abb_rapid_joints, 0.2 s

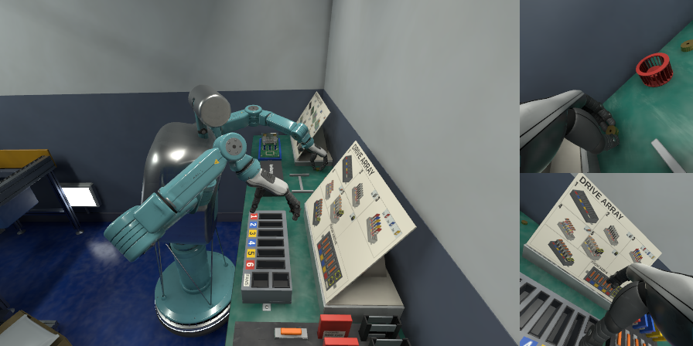R joints 85 119 -21 134 106 -89 47, 339 -419 240, 0 0 -100, 94 -35 0, 96, tips 15 -12 123, 21 106 124, 4 106 125. L joints 113 31 -101 83 68 -55 50, 697 142 19, 0 0 -100, -98 20 0, 15, tips 15 -30 125, 24 -60 126, 6 -61 125. Torso joints 134. Base. Camera 221 -966 701, 13 85 -52, 99 -17 -3
T_ROB_R: MoveAbsJ [84.5,118.7,-21.3,134.0,106.0,-88.5,46.5], vmax, fine, tool0;
T_ROB_R: g_MoveTo 96.0;
T_ROB_R: Set_thumb [15.0,-12.0,123.1];
T_ROB_R: Set_index [21.2,105.7,124.2];
T_ROB_R: Set_middle [4.0,106.3,125.3];
T_ROB_L: MoveAbsJ [113.1,31.3,-101.3,82.6,68.3,-55.2,49.6], vmax, fine, tool0;
T_ROB_L: g_MoveTo 14.8;
T_ROB_L: Set_thumb [14.8,-30.5,124.6];
T_ROB_L: Set_index [23.9,-60.0,125.7];
T_ROB_L: Set_middle [6.5,-60.6,125.3];
Set_torso [133.9];
Set_base [0.0,0.0,0.0];

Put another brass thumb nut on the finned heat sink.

T_ROB_R: MoveAbsJ [84.5,118.7,-21.2,133.9,106.1,-88.6,46.5], vmax, fine, tool0;
T_ROB_R: Set_index [21.2,105.6,124.3];
T_ROB_L: MoveAbsJ [116.9,31.5,-101.5,83.1,71.8,-57.0,48.4], vmax, fine, tool0;
T_ROB_L: g_MoveTo 0.4;
T_ROB_L: Set_thumb [15.3,-38.3,122.8];
T_ROB_L: Set_index [23.3,-56.8,124.7];
T_ROB_L: Set_middle [6.3,-58.3,124.5];
